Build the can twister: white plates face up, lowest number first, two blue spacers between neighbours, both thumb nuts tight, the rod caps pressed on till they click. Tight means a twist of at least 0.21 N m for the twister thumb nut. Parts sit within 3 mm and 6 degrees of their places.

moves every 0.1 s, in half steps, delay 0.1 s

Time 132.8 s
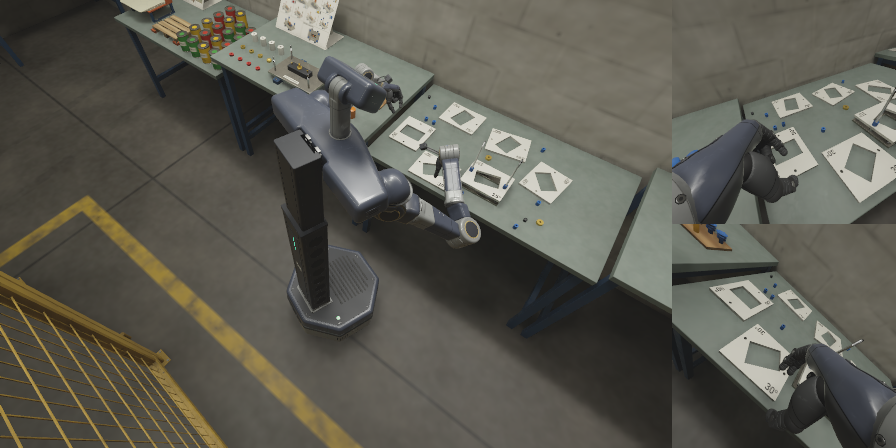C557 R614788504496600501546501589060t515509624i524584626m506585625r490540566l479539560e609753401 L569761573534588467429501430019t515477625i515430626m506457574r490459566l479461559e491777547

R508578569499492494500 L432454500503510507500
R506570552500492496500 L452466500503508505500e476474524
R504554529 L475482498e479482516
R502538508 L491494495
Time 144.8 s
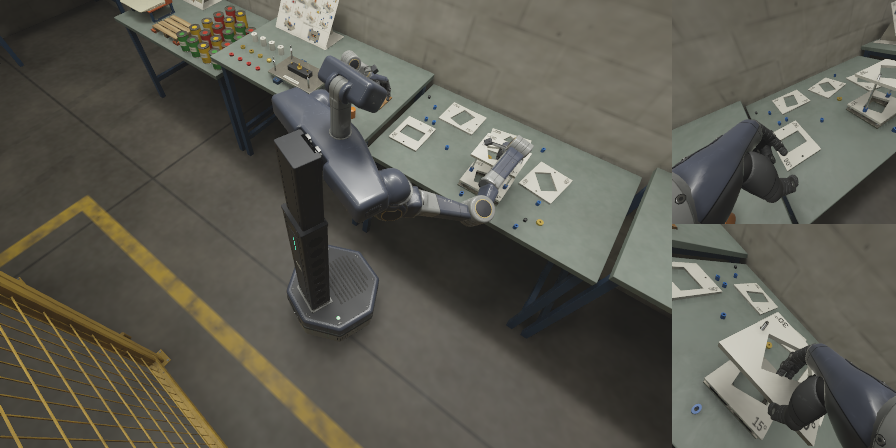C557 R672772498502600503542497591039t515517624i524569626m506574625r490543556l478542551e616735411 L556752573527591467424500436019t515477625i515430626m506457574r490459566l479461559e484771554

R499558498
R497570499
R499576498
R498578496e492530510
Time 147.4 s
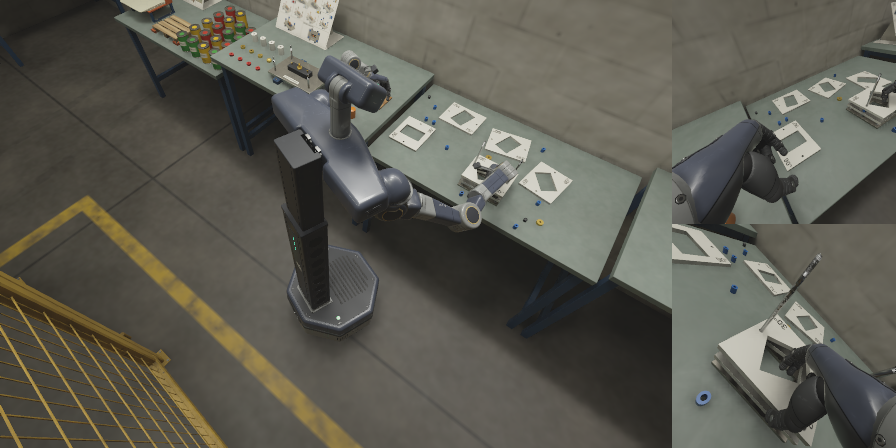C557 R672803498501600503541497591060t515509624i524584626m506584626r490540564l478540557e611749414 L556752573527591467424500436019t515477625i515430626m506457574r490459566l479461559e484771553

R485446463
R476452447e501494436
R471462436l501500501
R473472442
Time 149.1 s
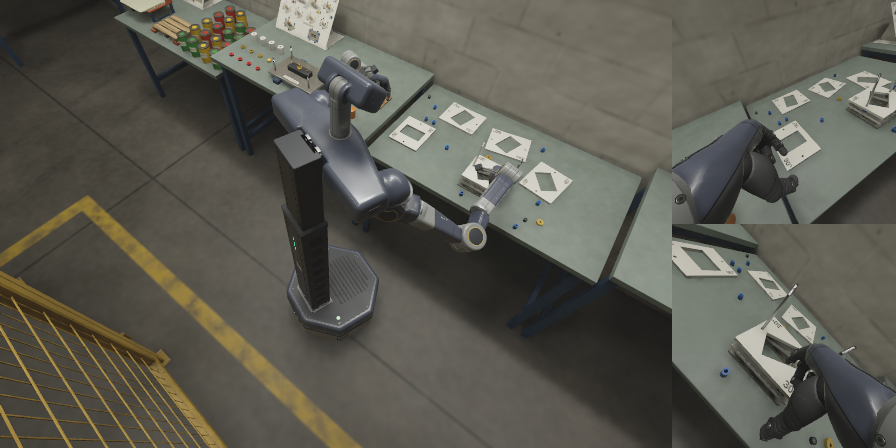C557 R665788482501600503541497591069t515490624i517604624m506544583r490540566l478539560e610748394 L556752573527591467424500436019t515477625i515430626m506457574r490459566l479461559e484771554

Rm500500498
Rm500500499
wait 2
R488506503503522505500t500504501i500496501 L517510499500496500500
R479514507507544510500t500515502i500484502 L540524497500492500500
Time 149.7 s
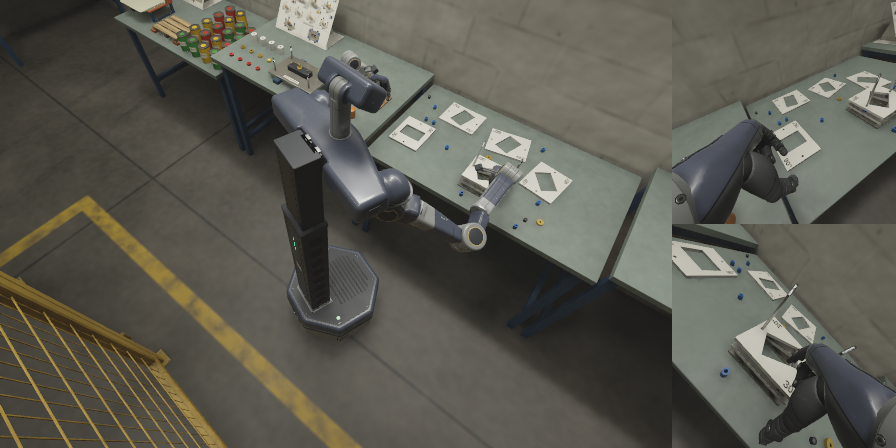C557 R665788482501600503541497591071t515488623i515606623m506544575r490540566l478539560e610748394 L556752573527591467424500436019t515477625i515430626m506457574r490459566l479461559e484771554

R474520510509556511500t500516501i500482501e489518490 L562538496500490500500
R472520511510560513500t500513500i500486500 L578548497500488500500
R471520509514562511500t500510500i500488500 L593558497502486499500
R473520508517562508500t500513500i500487501 L602564497502484499500
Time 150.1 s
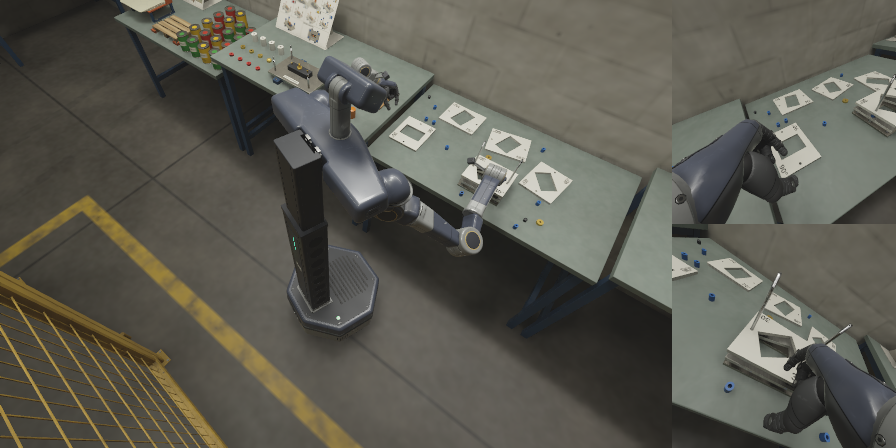C557 R660792484495599510573497569046t515505625i515587625m506544575r490540566l478539560e607753392 L569760573529590469428499430019t515477625i515430626m506457574r490459566l479461559e489773551

R475516507520562504500t500513500i500487500 L606566495502482499500
R473516508519564502500t500510500i500495500 L608566495502482499500
R471518509518564505500t500500499i500498500e472544530 L608566496501482497500e549496493
R469520510518562505500t500505499i500491499m500500499r500500499l501501499e475538536 L607566497501480497500e553490495
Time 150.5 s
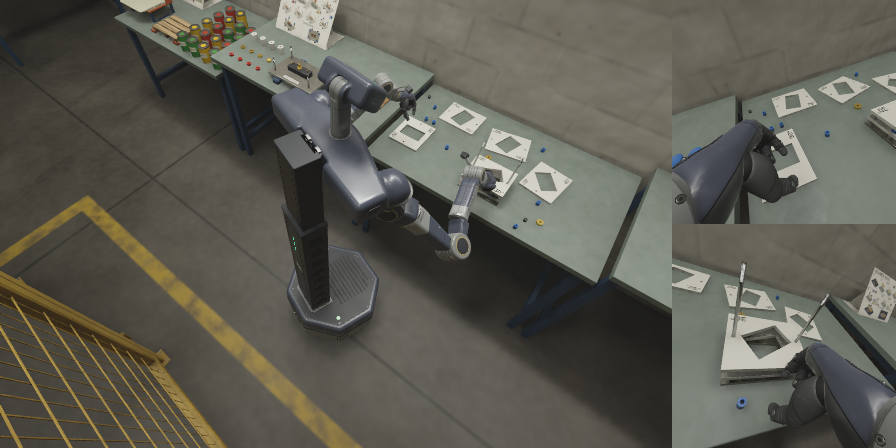C557 R654796487500597525596494527024t515519625i516573625m506544574r490540566l478539560e600764394 L593775573532591473437499422019t515477625i515430626m506457574r490459566l479461559e499776547

R469522510517562503500t500502500i499497500m500499500r500499500l501500500e475536542 L607566497502480499500
R471524509517562503500t500503500m500500501r500500501e478532548 L607566497502482499500
R476526509515554504500t500505500i500496499m500501500r499500500 L607566497501482497500
R479530507512544503500t501515497i502485496m500500497r500500497l500500498 L604564496501482497500
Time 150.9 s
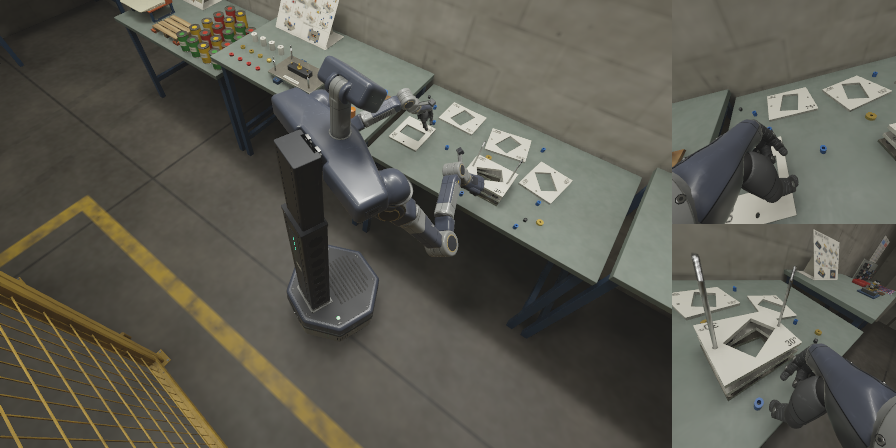C557 R648801490511593536598496479020t515521624i515570625m506543574r490540566l479539560e595772402 L617790573535591478448499414019t515477625i515430626m506457574r490459566l479461559e512773546

R486534502508526503500t500501500i500501500m500501500r500500499l500501500 L589560497502484499500
R492534502m500500501r500500501 L569554497502488499500
R497520499i499509502l500500501 L539546498501492497500
Rr500500501 L513536499
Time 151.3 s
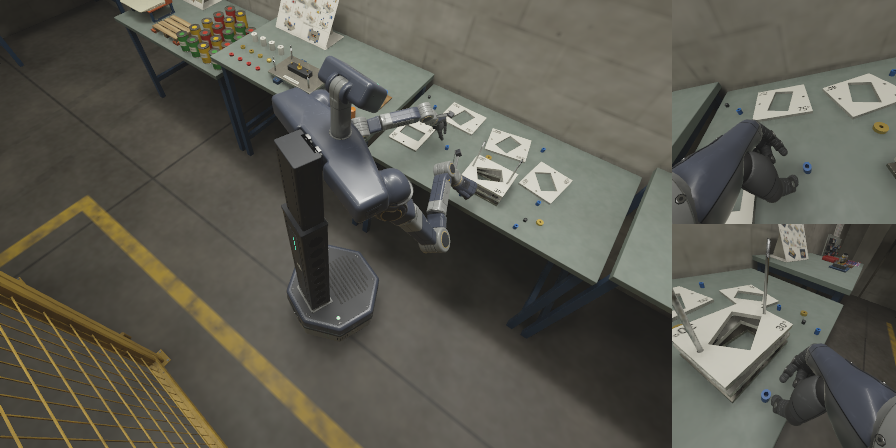C557 R646808491517591539591500459014t515526624i515567625m506544574r490540565l479539559e591776407 L637804572537591482458499409019t515477625i515430626m506457574r490459566l479461559e528766542

L501520502
L500508500
hold
hold
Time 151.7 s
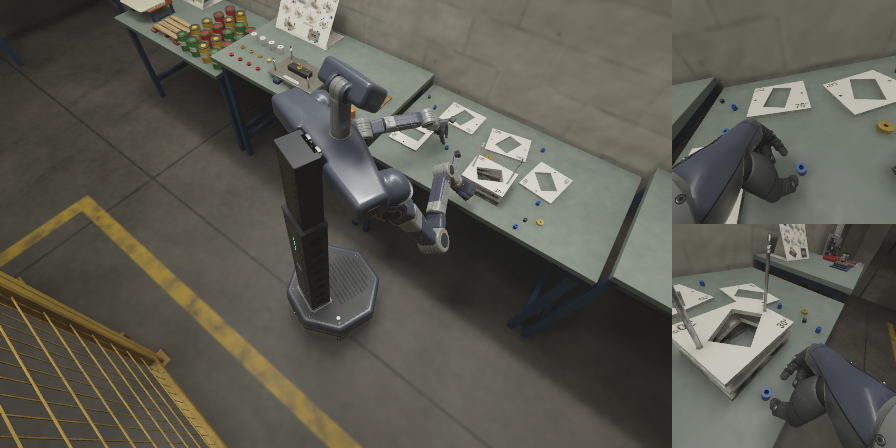C557 R646809491517591539591500459018t515524624i515570625m506544574r490540566l478539560e590776407 L639809572539591482459500409019t515477625i515430626m506457574r490459566l479461559e530766541

hold
hold
R497498499
L496498502
hold
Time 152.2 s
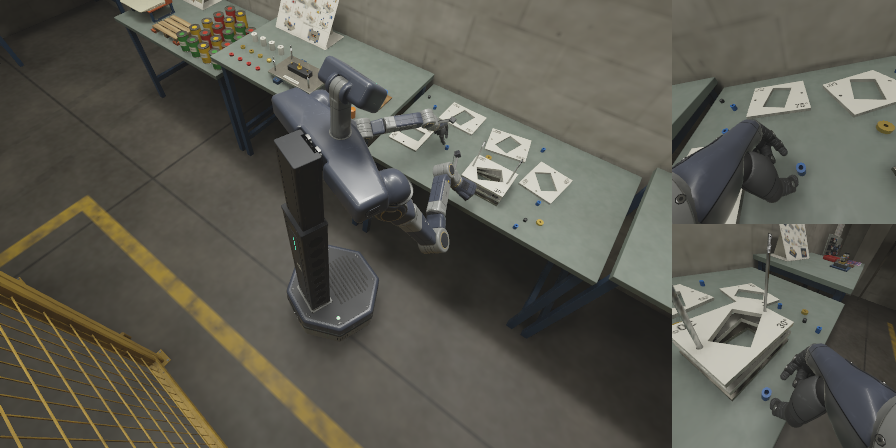C557 R646809491517591539591500459018t515524624i515570625m506544574r490540566l478539560e590776407 L639809572539590482459500409019t515477625i515430626m506457574r490459566l479461559e530766541

hold
hold
R500514504 L503512497
R503528512499500498500 L510526493
R505536515e505496515 L515534493503500501500
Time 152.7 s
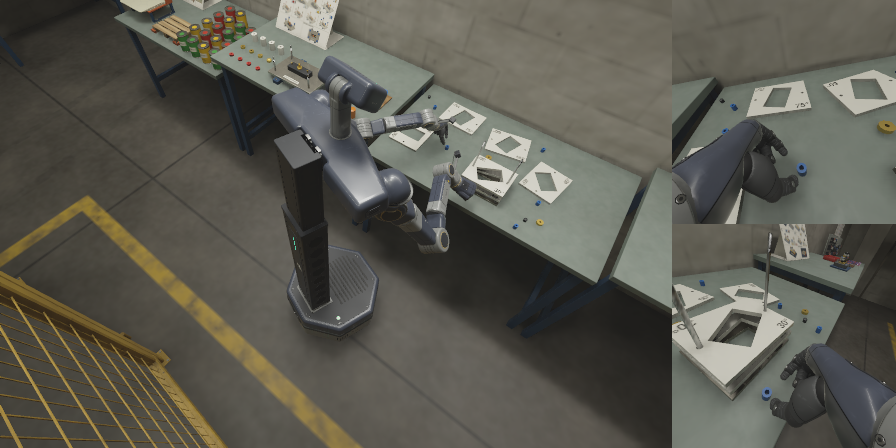C557 R646810491517591539591500459018t515524624i515570625m506544574r490540566l478539560e590776408 L639810572539590482459500409019t515477625i515430626m506457574r490459566l479461559e530766540

R507536515 L515534493
R505530511 L512530492
R502524508 L508524494
R499514507 L503512497
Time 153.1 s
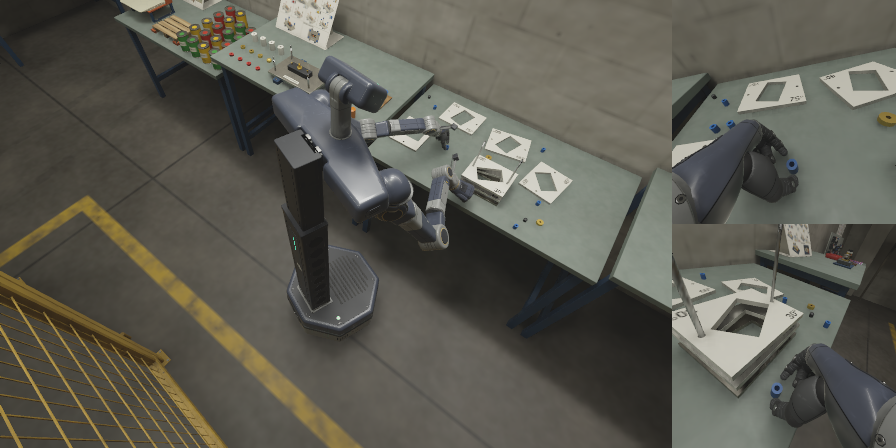C557 R647818495518591538591500459018t515524624i515570625m506544574r490540566l478539560e590776411 L643818571538591483459500409019t515477625i515430626m506457574r490459566l479461559e535765538

R499506503 L501504497
L499500498
R499498498
hold
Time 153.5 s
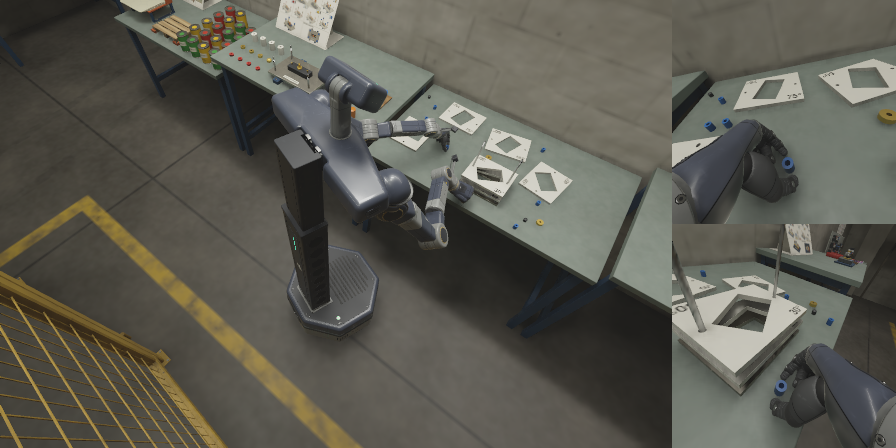C557 R648821496518591538591500459018t515524624i515570625m506544574r490540566l479539560e590776412 L644820571538591483459501409019t515477625i515430626m506457574r490459566l479461559e536764537

hold
Rt500504500i500496500 Lt500495500i500505500
Rt500505500i500495500 Lt500494500i500506500
Ri500495500 Li500506500
Rt500504500i500495500 Lt500495500i500506500
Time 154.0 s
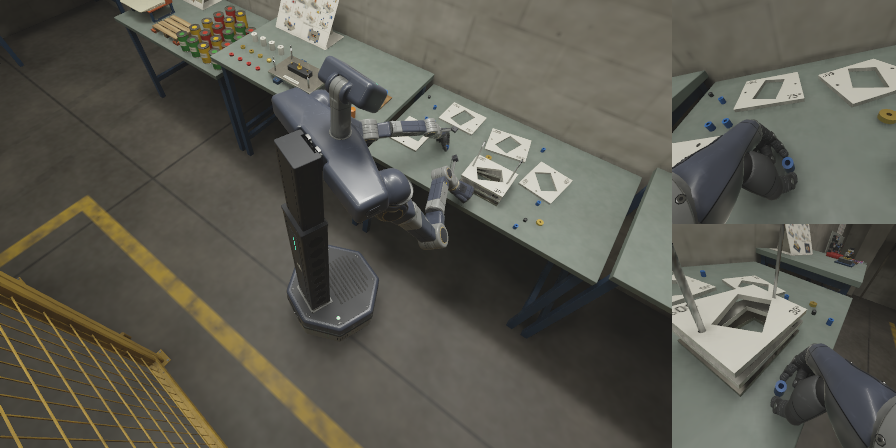C557 R648821496518591538591500459012t515528624i515566626m506544574r490540566l478539560e590776412 L644821571538591483459501409012t515472625i515434626m506457574r490459566l479461559e536764537

Ri500495500 Lt500495500i500506500
Rt500503500i500495500 Lt500495500i500506500
Rt500503500i501494500 Lt500497500
Rt500504500i501494500 Lt500496498i501506498
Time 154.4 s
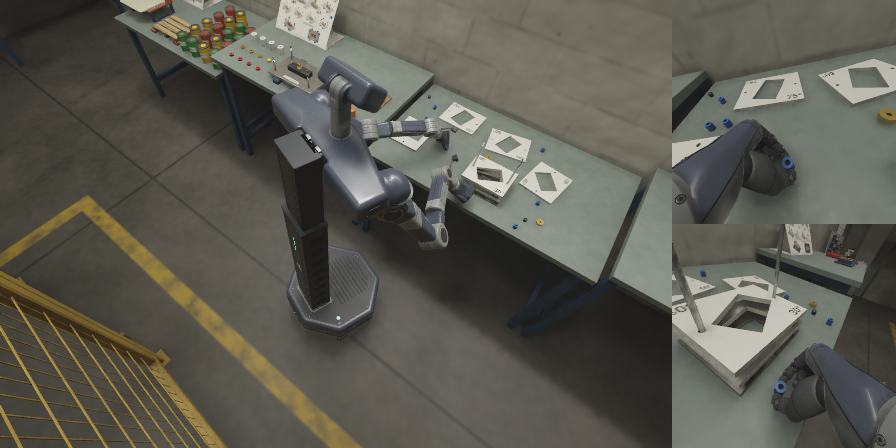C557 R648821496518591538591500459006t515531624i515561626m506544574r490540566l479539560e590776412 L644820571538591483459501409006t515468625i515440626m506457574r490459566l479461559e536764537

Rt500502499i500496498 Lt501491497i502509496m500500497r500500497l500499498
Rt501507498i501493497m500500498r500501498l500500498 Lt501489496i502510496l501500497
R497496499t501510497i502491496m500500497r500500497l501500497 L497494499m500500497r500500497l501500497
R497480499m500500497r500500497 L497478499m500500497r500500497l501499497
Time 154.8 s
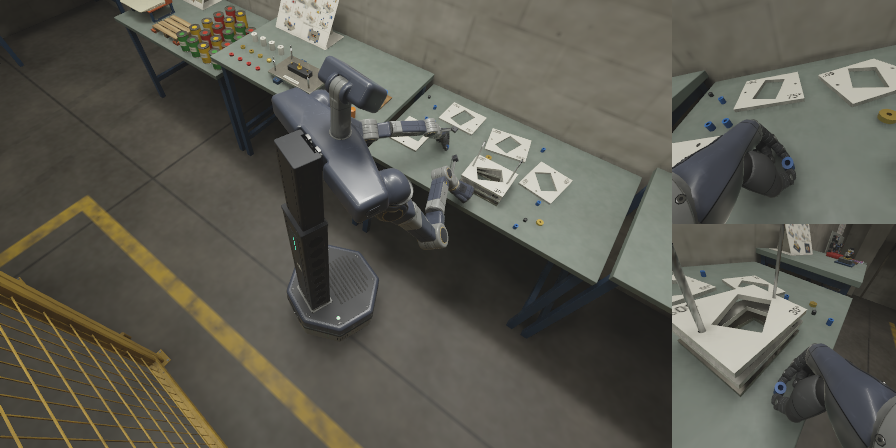C557 R648821496518591538591500459005t515531624i516558625m506544573r490540565l478539558e590776412 L644821571538591483459501409004t515468624i516441625m506456571r490459563l479461557e536764537

R497460499t501510497m500500497r500500497l501501497 L497458497m500500497l500500497
R494446496500498500500m500500497r500500497 L492446493m500500497r499500497l500500498e488498517
R487440491500492500500m500500497r500500497l500500498e513488485 L484440485500504500500m500500497r499500497l500500498
R472432482500472500500m500500497r500500497l500500498e506494455 L471438470500514500500
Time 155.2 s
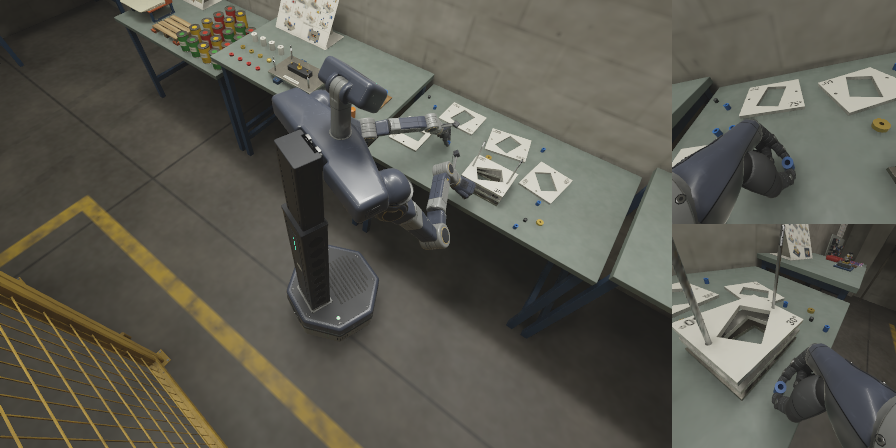C557 R647812495517591539592500460004t515532624i517559625m506544569r490540561l479540555e591775411 L643811570538591483459501409004t515468624i516441625m506456568r490460560l479461554e534764539

R454426473500452500500e495500432 L456436452500526500500m500500497r500499497l500499498
R441420463500438500500m500500497r500501497l500501498e489498419 L442432436498532501500
R433414460500432500500e494486415 L435426426498534501500m500500497l500499499
R428410458500428500500m500500497l500501498e500474419 L432424424498536501500
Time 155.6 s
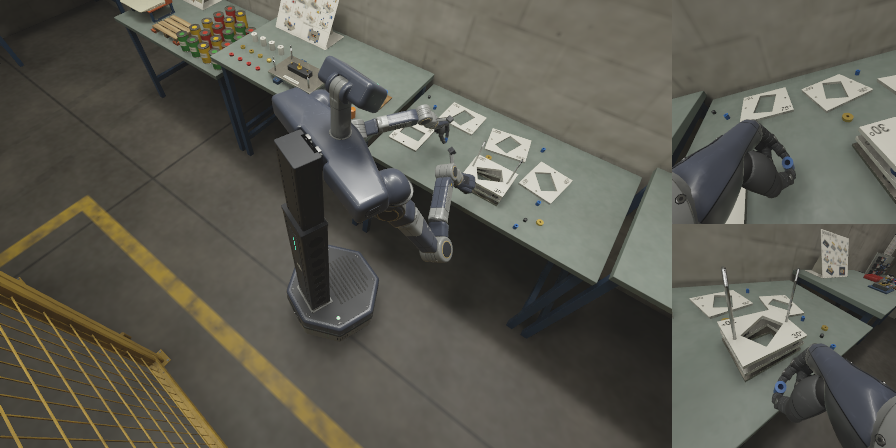C557 R636795489502591542600499497004t515532624i517559625m506544566r490541558l478540553e591775397 L632797558535591476443501418004t515468624i516441625m506456565r490459557l478460552e524770542

R428410458501428502500e508464426 L432424424498538501500m500499498r500499499l500499499
R431410461501428502500m500501498r500501499l500501499 L432424424498538501500
R430412464499428503500 L432424424498538501500
R430412464499428503500 L432424424498538501500
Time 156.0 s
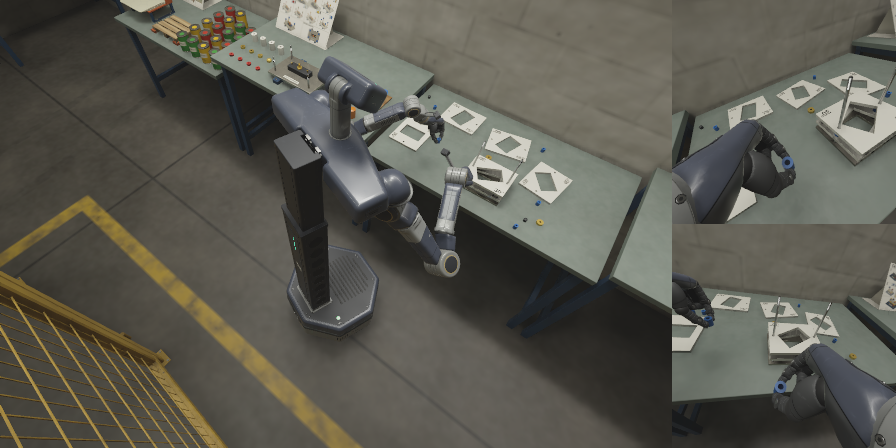C557 R620775480480591537587499549005t515532624i517559625m506545563r490542556l478542551e591768381 L617780541527591468423501437005t515468624i516441625m506455562r490458556l478459551e515774544

R430412464501428502500r499502499 L432424424498538501500
R434416467501432502500 L432422424498538501500e504478522
R441426472501440502500 L434424425498536501500e510472526
R453442480501454502500 L440432431499534503500
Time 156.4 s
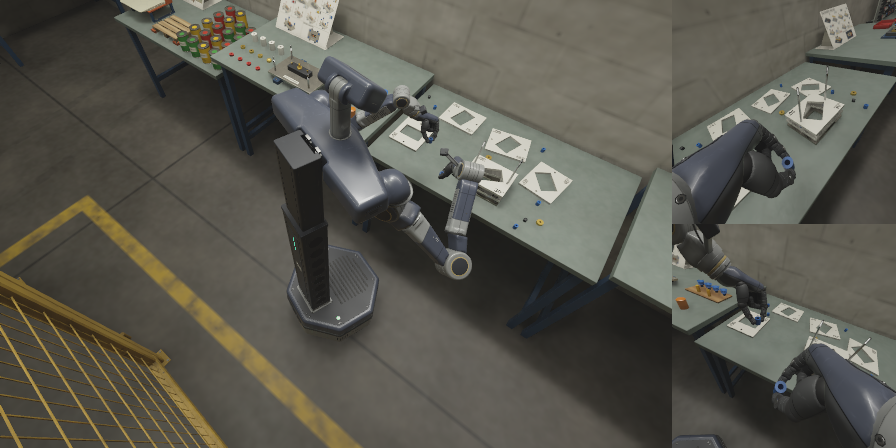C557 R605757472465591522552500585005t515532624i517559625m506545563r490543556l478542551e597757375 L602763524518591462408501460005t515468624i516441625m506455562r490458556l478459551e513772547

R466458485501468502500 L447440438499530503500
R482476490501482502500 L459450453498524501500t502490497r500499500
L469464466498518501500
R498498501 L485480481
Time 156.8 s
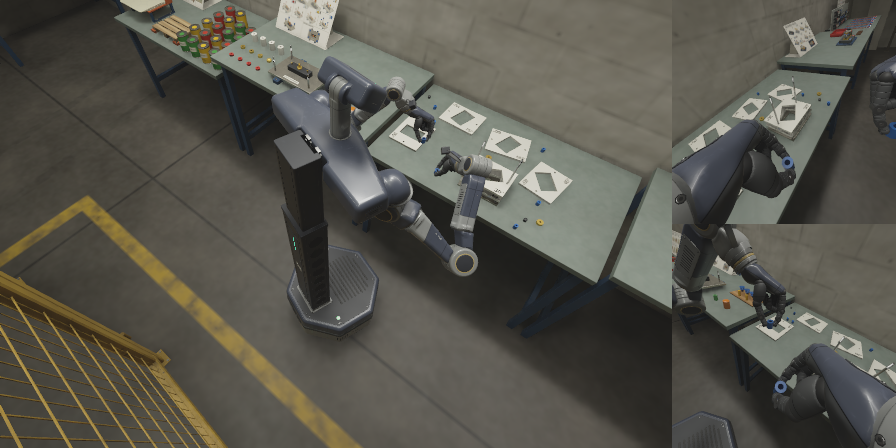C557 R599750468461591515533499594005t515532624i517559625m506545563r490543556l478542551e600752375 L591751512509591459402500479005t515468624i516441625m506455562r490457556l478459551e517767550

Rt502509498
hold
hold
hold
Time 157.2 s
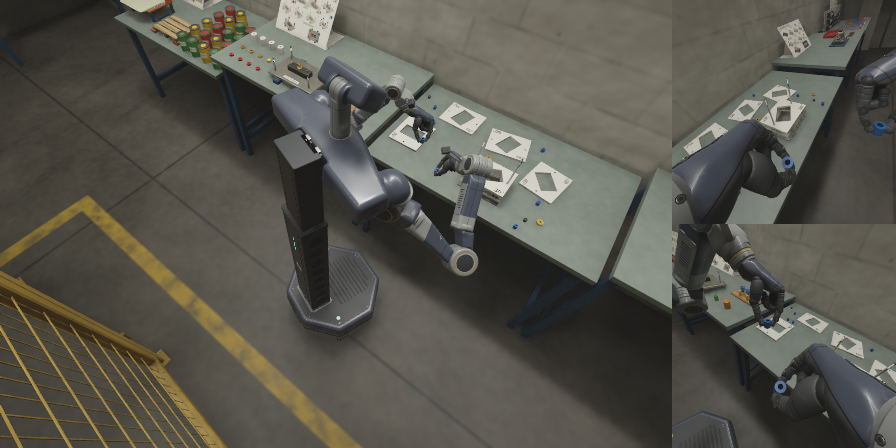C557 R599750469460591514533500594005t516532624i517559625m506545563r490543556l478542551e601752376 L590750511508591458402500481005t516468624i516441625m506455562r490457556l478459551e518765551

hold
hold
R498500501
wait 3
B501498501
B503494505
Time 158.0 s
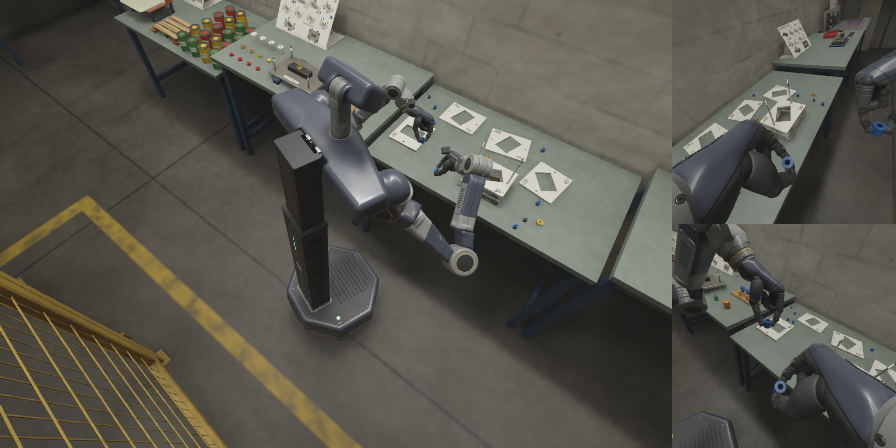C557 R599750469460591515534500594005t516532624i517559625m506545563r490543556l478542551e601752376 L590750511508591458402500481005t516468624i516441625m506455562r490457556l478459551e518765551

L497500499 B506488510
B510481514
B514474519
B518468524
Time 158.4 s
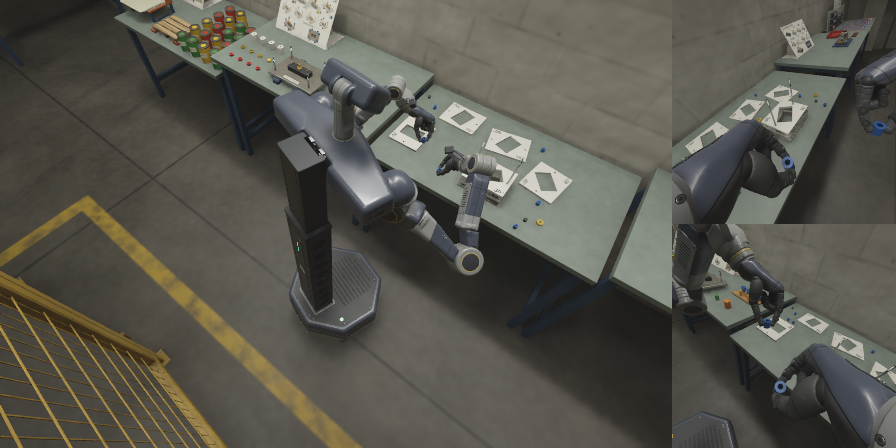C557 R602750469460591513531500595005t516532624i517559625m506545563r490543556l478542551e607752376 L592750511509590458402500479005t516468624i516441625m506455562r490457556l478459551e520765548

B520463528
B523459532
B526454536
B528450539
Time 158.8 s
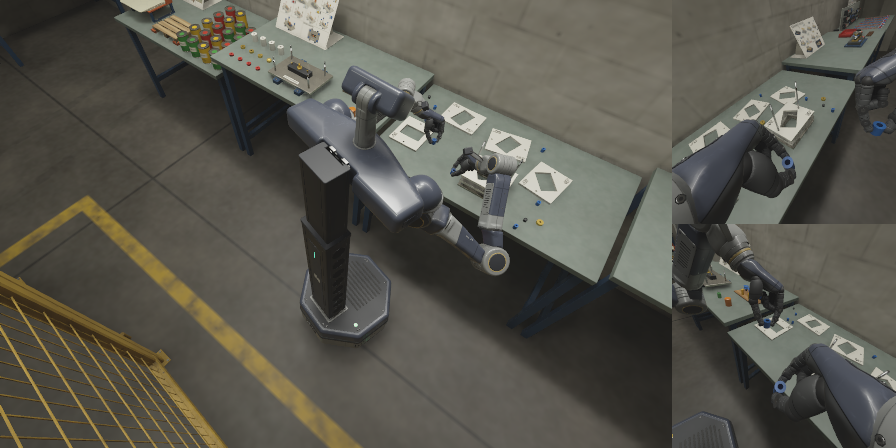C557 R616750468459591510523500597005t516532624i517559625m506545563r490543556l478542551e629752376 L603750509512591459404500471005t516468624i516441625m506455562r490457556l478459551e527765541

B530446542
B532444544
B534441545
B535440546
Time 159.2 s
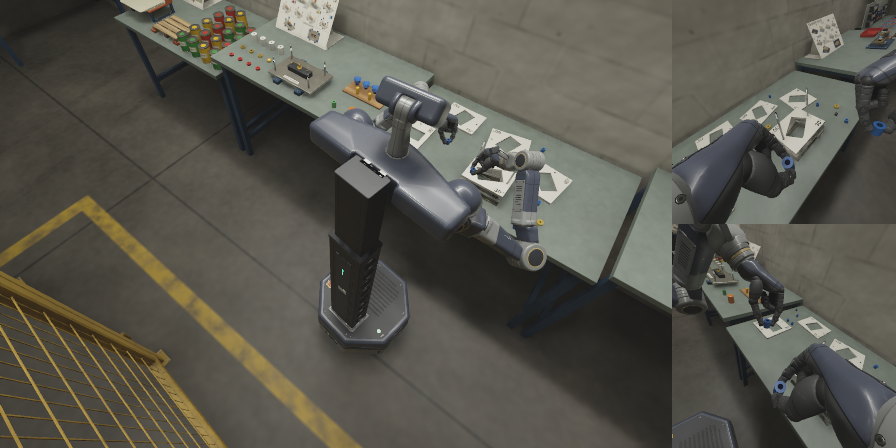C557 R633750470458591505512500599005t516532624i517559625m506545563r490543556l478542551e660752380 L615750509517591461408500460005t516468624i516441625m506455562r490457556l478459551e538765531

B535439548
B535439548
B535440547
L497498499 B534441546
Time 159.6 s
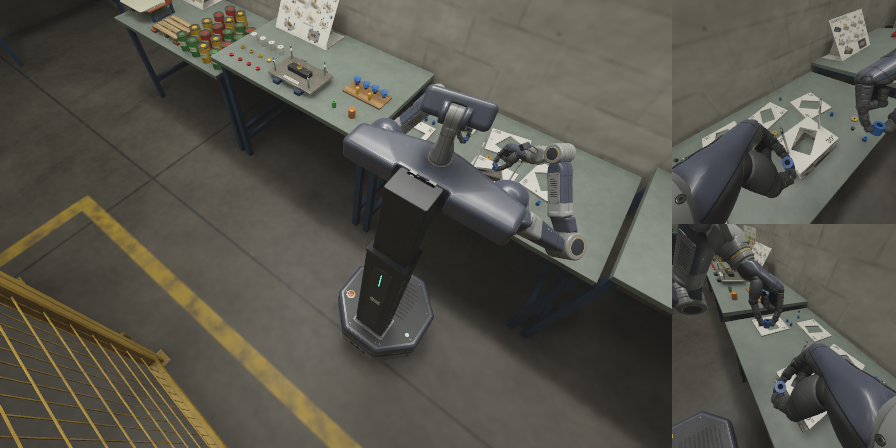C557 R656750475457591499497500600005t516532624i517559625m506545563r490543556l478542551e695752390 L632750511522591464415500447005t516468624i516441625m506455562r490457556l478459551e552765521

B532443544
B531445542
B529449540
B527453537
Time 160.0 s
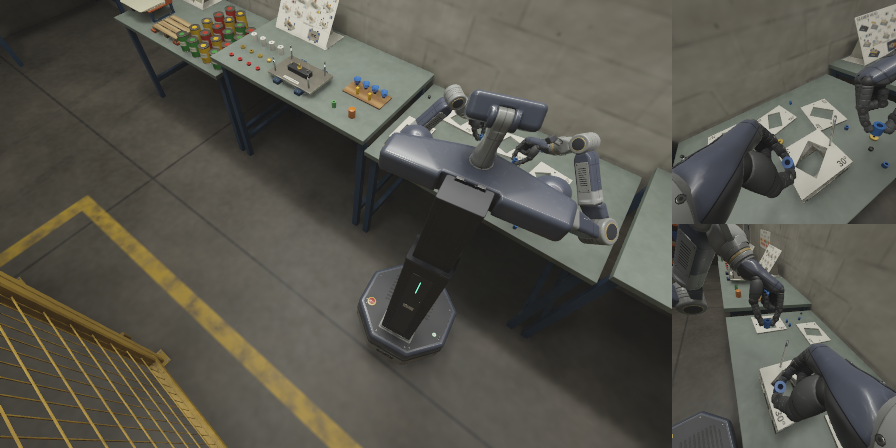C557 R679750483458590493482500598005t516532624i517559625m506545563r490543556l478542551e727752404 L650750515527591468424500435005t516468624i516441625m506455562r490457556l478459551e567765514

B524457533
B521461530
B518467526
B515473521
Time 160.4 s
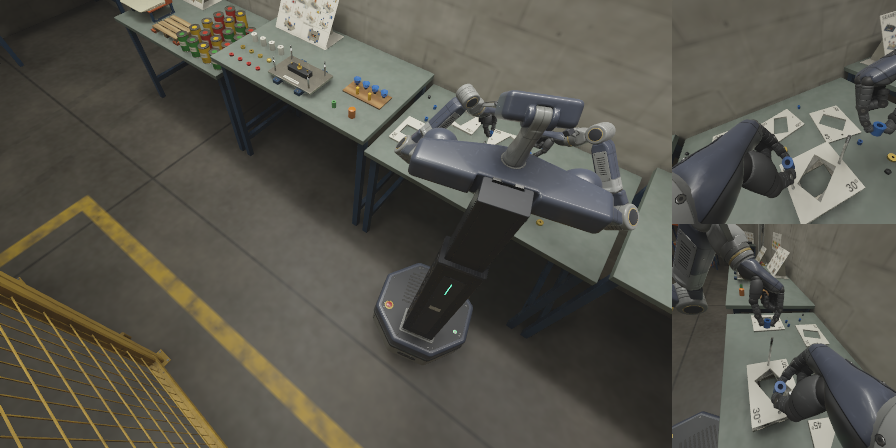C557 R693750491459590488472500596005t516532624i517559625m506545563r490543556l478542551e749752417 L661750520531591471432500427005t516468624i516441625m506455562r490457556l478459551e579765510

B512479516
B508485512
B504491507
hold
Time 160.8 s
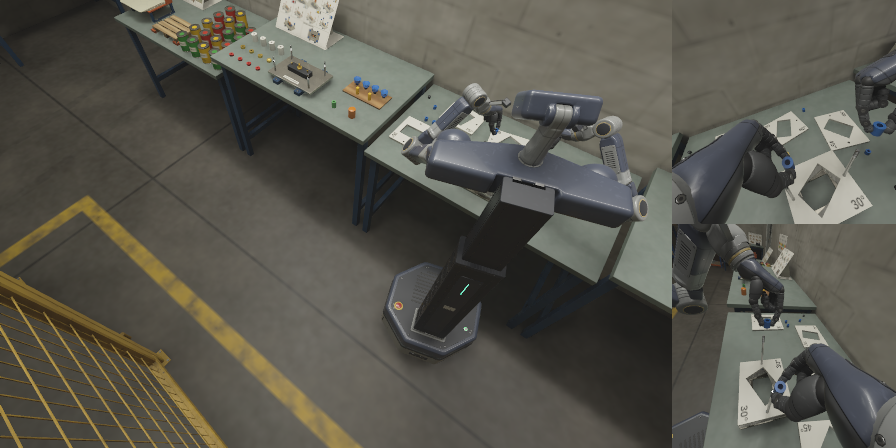C557 R700750496460590486466500594005t516532624i517559625m506545563r490543556l478542551e760752425 L667750523532591472436500424005t516468624i516441625m506455562r490457556l478459551e585765509

hold
Rt502510497i500492498
hold
hold
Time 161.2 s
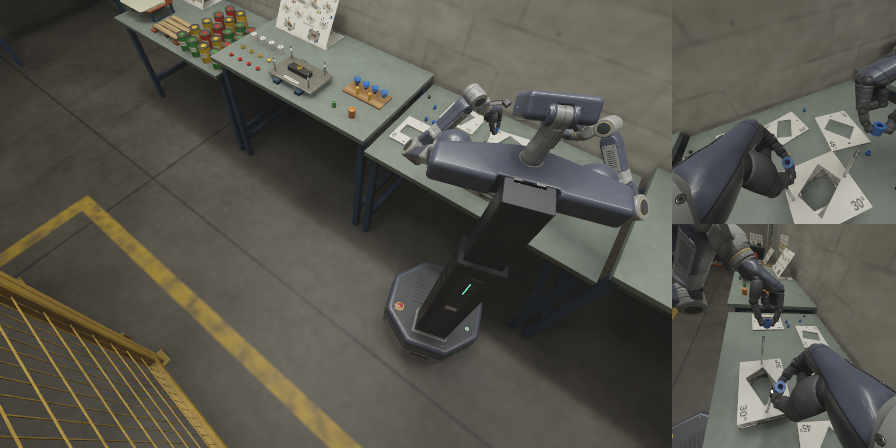C557 R700750496460591486466500594005t517532624i516559625m506545563r490543556l478542551e761752425 L666750523532591473436500423005t516468624i516441625m506455562r490457556l478459551e586765508

hold
hold
Rt500508498i502490497
hold
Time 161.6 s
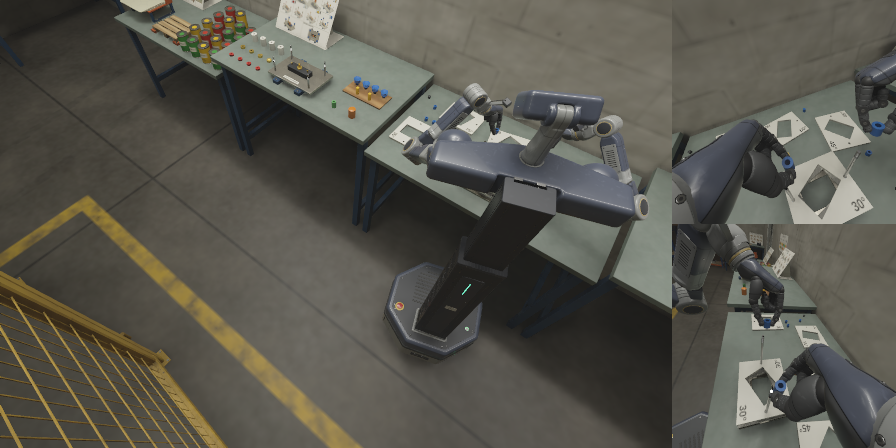C557 R700750496460590486466500594004t517533624i516560626m506545563r490543556l478542551e761752425 L667750523532591473436500423005t516468624i516441625m506455562r490457556l478459551e586765508

hold
R491508504 L490508502
R482518508500498500500 L481518507500498500500
R478530510500496500500 L477530508
